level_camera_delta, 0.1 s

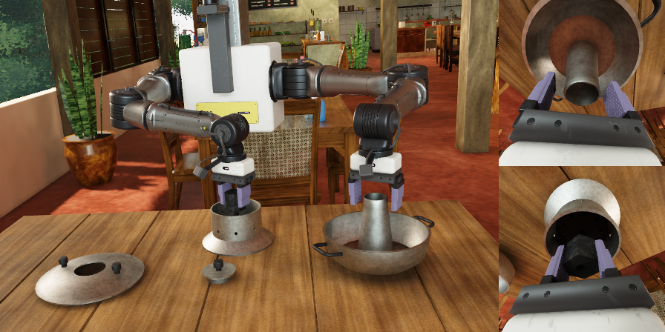R -63 415 1174, -1 100 0, -82 0 57, 43. L 246 384 1023, 0 100 0, -83 0 56, 80. Base. Camera 526, -2 27 96, 100 7 0

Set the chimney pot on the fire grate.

R500516500500500500490 L500515500500500500460 B500500500
